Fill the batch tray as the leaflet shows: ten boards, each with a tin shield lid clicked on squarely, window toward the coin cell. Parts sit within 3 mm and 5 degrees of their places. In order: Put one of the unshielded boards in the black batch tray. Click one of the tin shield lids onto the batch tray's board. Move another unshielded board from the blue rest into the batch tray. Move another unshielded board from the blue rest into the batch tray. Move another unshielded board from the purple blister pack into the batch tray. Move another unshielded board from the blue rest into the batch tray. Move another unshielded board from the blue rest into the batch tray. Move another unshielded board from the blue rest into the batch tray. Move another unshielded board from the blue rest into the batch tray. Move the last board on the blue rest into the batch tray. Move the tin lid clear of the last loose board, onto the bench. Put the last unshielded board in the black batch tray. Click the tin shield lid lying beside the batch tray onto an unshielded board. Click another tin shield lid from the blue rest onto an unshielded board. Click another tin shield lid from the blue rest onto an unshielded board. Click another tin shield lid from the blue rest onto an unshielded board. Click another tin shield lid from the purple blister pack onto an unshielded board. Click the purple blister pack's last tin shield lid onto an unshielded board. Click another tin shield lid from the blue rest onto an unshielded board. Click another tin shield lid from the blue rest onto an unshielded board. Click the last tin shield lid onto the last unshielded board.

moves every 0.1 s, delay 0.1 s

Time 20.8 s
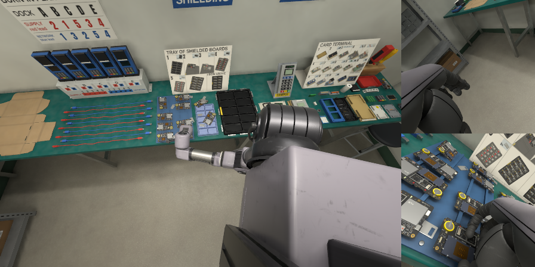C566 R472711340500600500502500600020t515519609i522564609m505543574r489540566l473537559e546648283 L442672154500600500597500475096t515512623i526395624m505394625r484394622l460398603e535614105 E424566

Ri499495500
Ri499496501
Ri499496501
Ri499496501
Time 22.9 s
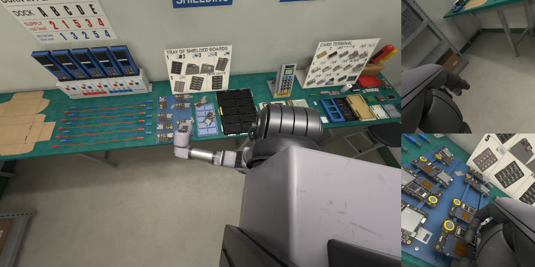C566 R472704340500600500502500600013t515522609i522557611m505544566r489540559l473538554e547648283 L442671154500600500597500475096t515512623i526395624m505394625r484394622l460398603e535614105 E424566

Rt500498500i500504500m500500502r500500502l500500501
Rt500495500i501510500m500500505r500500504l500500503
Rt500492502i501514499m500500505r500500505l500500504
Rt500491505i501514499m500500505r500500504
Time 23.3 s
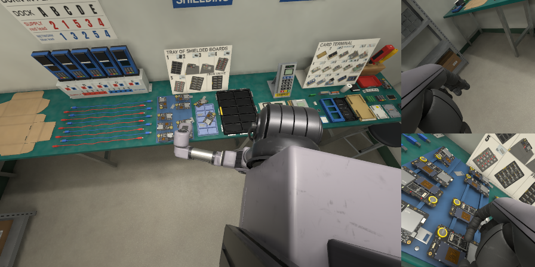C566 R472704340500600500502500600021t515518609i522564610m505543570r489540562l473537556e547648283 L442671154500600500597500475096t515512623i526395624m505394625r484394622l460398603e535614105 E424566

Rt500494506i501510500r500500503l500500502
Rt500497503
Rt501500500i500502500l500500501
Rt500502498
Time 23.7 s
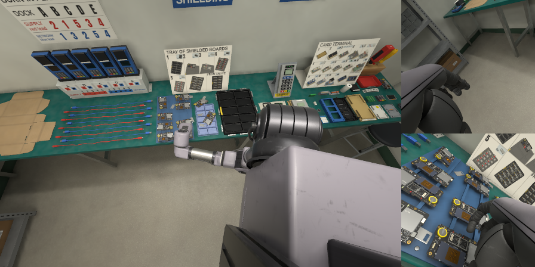C566 R472704340500600500502500600034t515511614i524577610m505543574r489540566l473537559e547648283 L442671154500600500597500475096t515512623i526395624m505394625r484394622l460398603e535614105 E424566

R499500500t500502497
Rt500503497
R499500500500501500500t500503496
Rt500503497
hold
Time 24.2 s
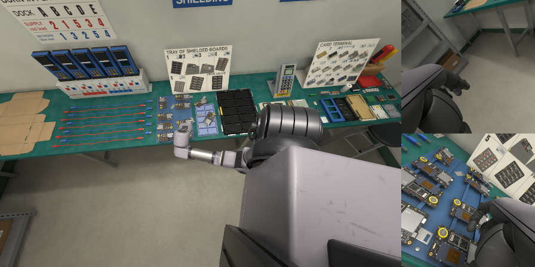C566 R472704340500600500503500600030t515515610i524577610m505543574r489540566l473537559e546648283 L442671154500600500597500475096t515512623i526395624m505394625r484394622l460398603e535614105 E424566

R500500499
hold
hold
hold
R501508500500499500500
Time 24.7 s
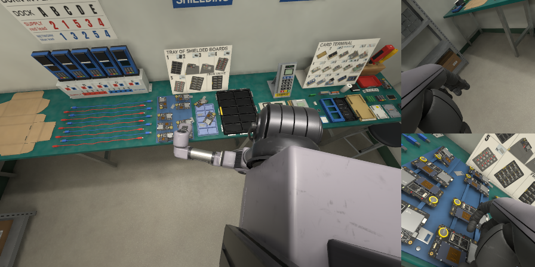C566 R472704340500600500503500600029t515516609i524577610m505543574r489540566l473537559e546648282 L442671154500600500597500475096t515512623i526395624m505394625r484394622l460398603e535614105 E424566

R501516500
R501517500
R500512500
R499506500
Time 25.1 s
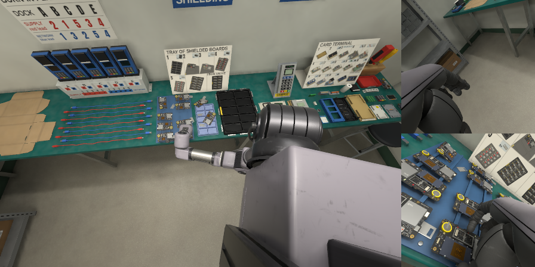C566 R472710340500600500502500600029t515516609i524577610m505543574r489540566l473537559e546648282 L442671154500600500597500475096t515512623i526395624m505394625r484394622l460398603e535614105 E424566

R500502500
hold
Ri500499501
Rt500504500i499496501
hold
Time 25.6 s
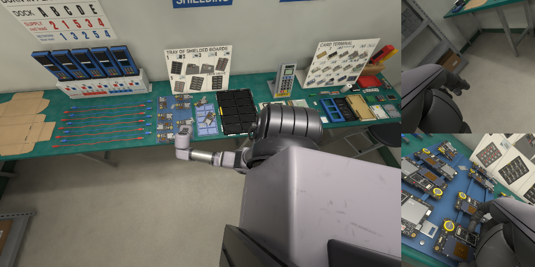C566 R472711340500600500502500600027t515517609i524575609m505543574r489540566l473537559e546648282 L442672154500600500597500475096t515512623i526395624m505394625r484394622l460398603e535614105 E424566

Rt500506500i499495501
Ri499495500
Rt500500499
Rt500498499i499495500
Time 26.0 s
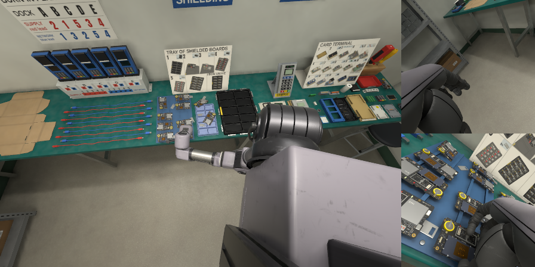C566 R472711340500600500502500600020t515521609i523569609m505543574r489540566l473537559e546648282 L442672154500600500597500475096t515512623i526395624m505394625r484394622l460398603e535614105 E424566

hold
Rt500499500i499496501
Ri499496501
Ri499496501
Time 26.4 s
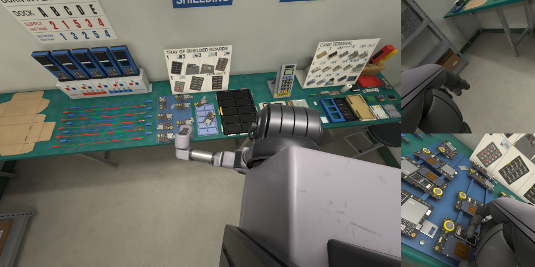C566 R472711340500600500502500600020t515519608i522564609m505543574r489540566l473537559e546648282 L442671154500600500597500475096t515512623i526395624m505394625r484394622l460398603e535614105 E424566

Ri499495500
Ri499495500
Ri499495500
Ri499496500
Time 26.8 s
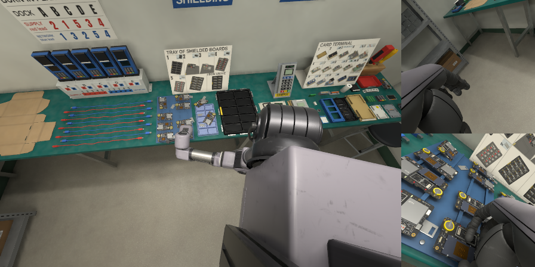C566 R472711340500600500502500600016t515519608i522558609m505543574r489540566l473537559e546648282 L442672154500600500597500475096t515512623i526395624m505394625r484394622l460398603e535614105 E424566

Ri499496501
Ri500498501
Rt500504500i500499500
Rt501506499i500498498m500500497r500500497l500500498
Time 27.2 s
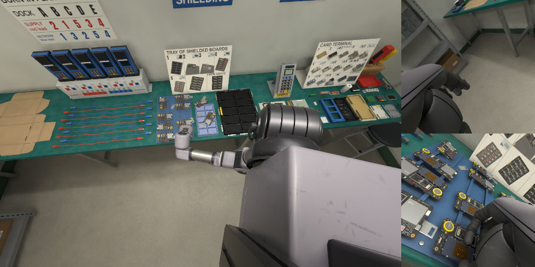C566 R472711340500600500502500600015t515520608i522555610m505543574r489540566l473537559e546648282 L442672154500600500597500475096t515512623i526395624m505394625r484394622l460398603e535614105 E424566

hold
R500501500t501503499m500500497r500500497l500500497
R500497500m500500497r500500497
R500492500m500500497l500500498
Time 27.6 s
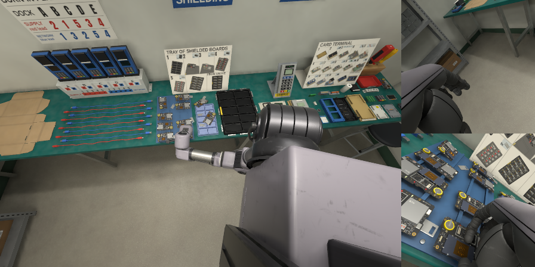C566 R472710340500600500502500600013t516522609i522557610m505543570r489540562l473537556e546648282 L442672154500600500597500475096t515512623i526395624m505394625r484394622l460398603e535614105 E424566

R500486501m500500497r500500497l500500498
R500483501
R499488500t500502498m500500497r500501498l500501498
hold
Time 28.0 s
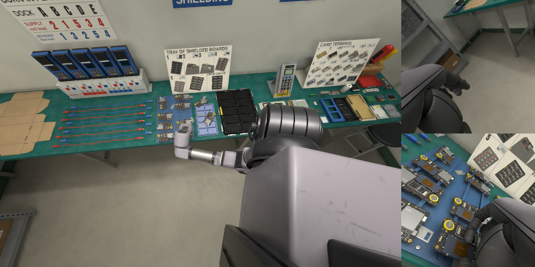C566 R472705340500600500502500600013t516522609i522558610m505544567r489540559l473538554e547648282 L442671154500600500597500475096t515512623i526395624m505394625r484394622l460398603e535614105 E424566

R500500500
Rm500501499r500501499l500501499
hold
hold
Rt500501500i500498499
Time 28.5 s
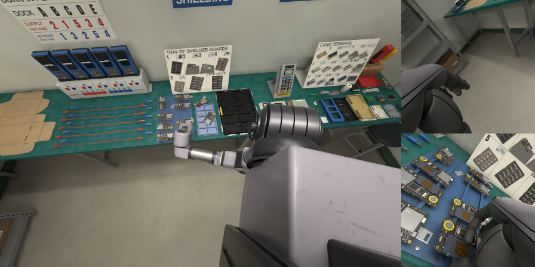C566 R472705340500600500502500600014t515522608i522558610m505544564r488542557l473539552e547648282 L442671154500600500597500475096t515512623i526395624m505394625r484394622l460398603e535614105 E424566

Rt500500501i500499500m500499500
Rt500499500i500501500
hold
Rt500497500i500506500m500500503r500499503l500499502
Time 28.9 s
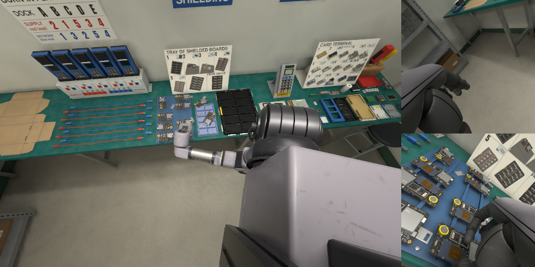C566 R472705340500600500502500600014t515522609i522558610m505544564r488542557l473539552e547648283 L442671154500600500597500475096t515512623i526395624m505394625r484394622l460398603e535614105 E424566

Rt500494500i501512500m500500506r500499505l500499504
Rt500491504i501514500m500500506r500499506l500499505
Rt500491506i501513499m500500506r500499505l500499504
Rt501495505l500500503
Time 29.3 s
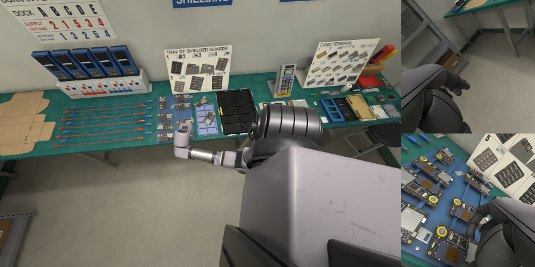C566 R472705340500600500502500600030t515513612i523573610m505543571r489540564l473538558e547648283 L442671154500600500597500475096t515512623i526395624m505394625r484394622l460398603e535614105 E424566

Rt500499502m500500503r500500502l500500502
Rt500501498i500501500
R499500499t500502497
Rt500502496
Rt500503497
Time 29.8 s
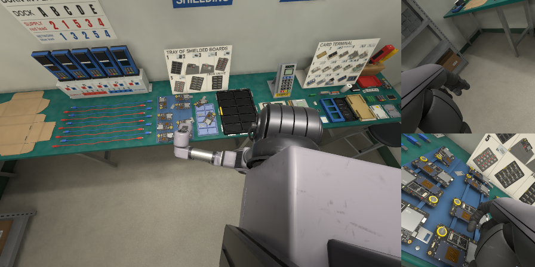C566 R472705340500600500502500600032t515512612i524577609m505543574r489540566l473538559e546648282 L442671154500600500597500475096t515512623i526395624m505394625r484394622l460398603e535614105 E424566

Rt500503497
hold
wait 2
R500508501500499499500
R500516502
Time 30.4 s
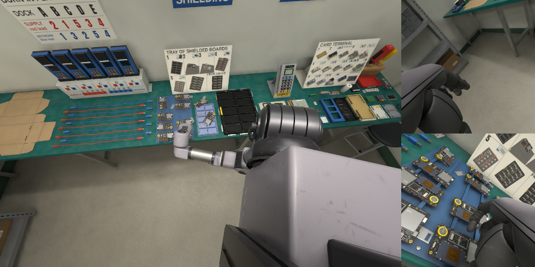C566 R472705340500600500502500600029t516516609i524577609m505543574r489540566l473538559e546648282 L442671154500600500597500475096t515512623i526395624m505394625r484394622l460398603e535614105 E424566

R499516501
R499512500
R500506500
hold
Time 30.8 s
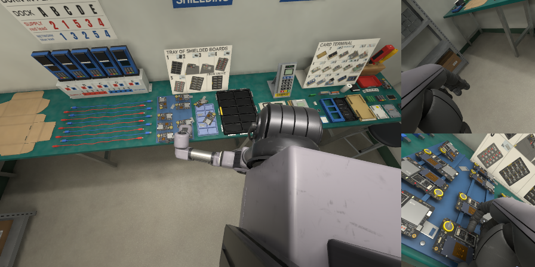C566 R471711340501600500501500600029t516516608i524577609m505543574r489540566l473538559e545648283 L442671154500600500597500475096t515512623i526395624m505394625r484394622l460398603e535614105 E424566

hold
Rt500501500
Rt500504500
hold
Rt500506500
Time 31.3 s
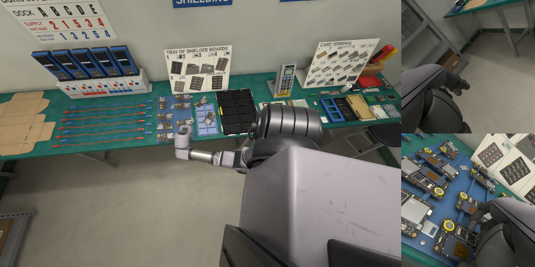C566 R472711340501600500501500600027t516518609i524577609m505543574r489540566l473538559e545648283 L442671154500600500597500475096t515512623i526395624m505394625r484394622l460398603e535614105 E424566

hold
Rt500501500i500498500
R500501500t501502499i500495499m500500497r500500498l500500498
Rr500500497
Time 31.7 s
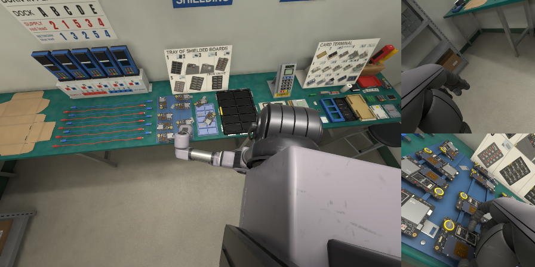C566 R472711340501600500501500600025t515520609i524577609m505543574r489540566l473538559e545648283 L442671154500600500597500475096t515512623i526395624m505394625r484394622l460398603e535614105 E424566

R500500499t501504499m500500497l500500497
R500496499m500500497r500500497
R500491500t500504499m500500497r500500497l500500498
R500486501m500500497l500500498
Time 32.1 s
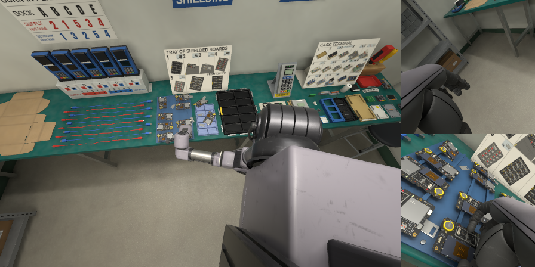C566 R472710340501600500501500600025t516519608i524576609m505543570r489540562l473538556e545648283 L442671154500600500597500475096t515512623i526395624m505394625r484394622l460398603e535614105 E424566

R500483500m500500497r500500497l500500498
R500488500
Rm500500497r500501498l500501498
hold
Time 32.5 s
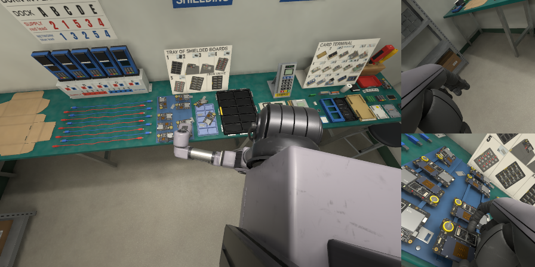C566 R472705340501600500501500600025t515520608i524576609m505543566r489540559l473538554e546648283 L442671154500600500597500475096t515512623i526395624m505394625r484394622l460398603e535614105 E424566

hold
R500492500
R500483500
R500479500500500501500
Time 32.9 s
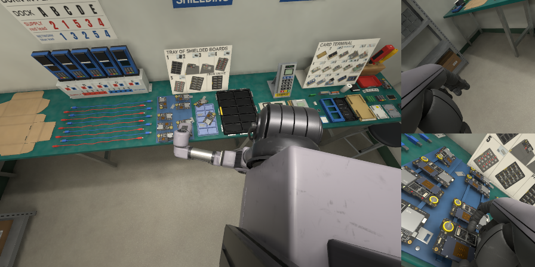C566 R472702340501600500501500600025t515520608i524576609m505543565r488541558l473539553e547648283 L442671154500600500597500475096t515512623i526395624m505394625r484394622l460398603e535614105 E424566

R500481500
R500488500
hold
hold
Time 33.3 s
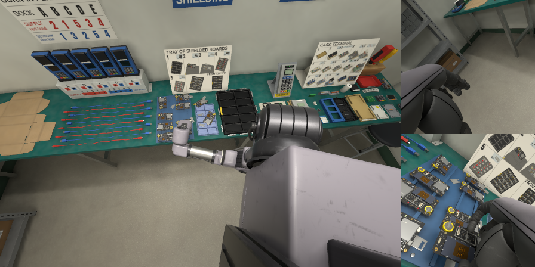C566 R472696340500600500501500600025t515520608i524576609m505543564r488541558l473539553e547648283 L442671154500600500597500475096t515512623i526395624m505394625r484394622l460398603e535614105 E424566

hold
B501496498
B504486491
B508471482
B511458473
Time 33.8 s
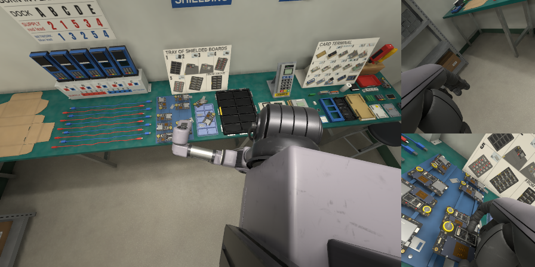C566 R478700347500600500502500600025t515520608i524576609m505543564r488541558l473539553e554651292 L447675161500600500597500475096t515512623i526395624m505394625r484394622l460398603e539617114 E424566

B513448467
B514445465
B514446466
B513452470
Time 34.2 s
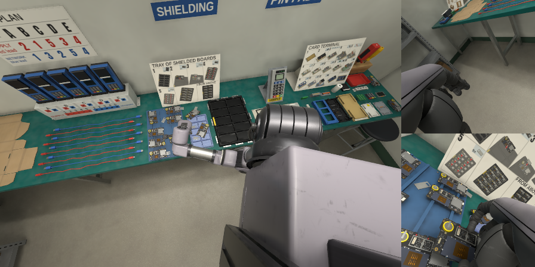C566 R473701353500600500503500600025t515520608i524576609m505543564r488541558l473539553e548653297 L439676168500600500596500474096t515512623i526395624m505394625r484394622l460398603e530618120 E424566

B510463476
B506477485
hold
hold
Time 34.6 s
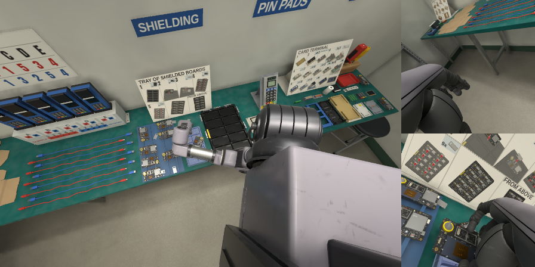C565 R474702345500600500502500600025t515520608i524576609m505543564r488541558l473539553e549655287 L442678159500600500597500475096t515512623i526395624m505394625r484394622l460398603e535620109 E424566

hold
hold
hold
hold
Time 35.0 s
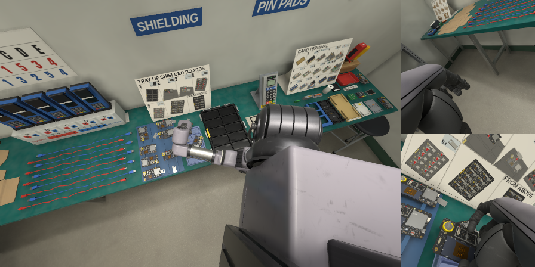C566 R473702344500600500501500600025t515520608i524576609m505543564r488541558l473539553e549654286 L443678158500600500597500475096t515512623i526395624m505394625r484394622l460398603e536620108 E424566

hold
hold
R500499500 L500499500
R500493500e500493500 L500493500e500493500
